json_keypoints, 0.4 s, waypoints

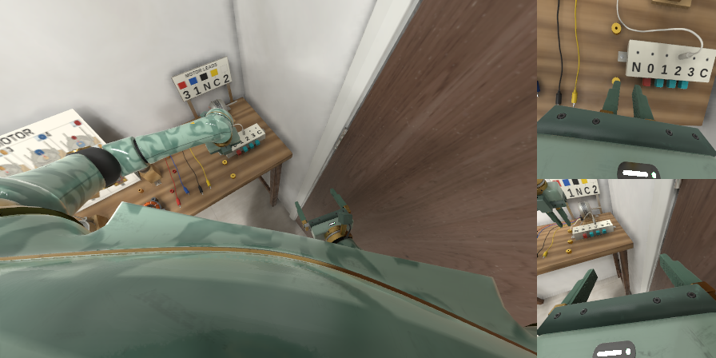R 311 -98 131, 84 42 -34, 49 -86 15, 110. L 463 258 96, 26 20 -94, 61 -79 0, 22. Base. Camera 93 12 673, 43 9 -90, 19 -98 0
{"right": {"points": [210.2, -148.1, 171.8, 279.6, -42.3, 120.7, 342.9, -154.0, 140.7]}, "left": {"points": [431.6, 234.2, 209.0, 475.9, 241.2, 95.7, 450.0, 274.7, 95.6]}, "base": [0.0, 0.0, 0.000]}

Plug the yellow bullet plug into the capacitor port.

{"right": {"points": [210.1, -148.0, 171.8, 279.6, -42.2, 120.7, 342.9, -154.0, 140.7]}, "left": {"points": [416.9, 307.3, 207.8, 420.3, 282.5, 88.6, 394.2, 315.9, 88.4]}}
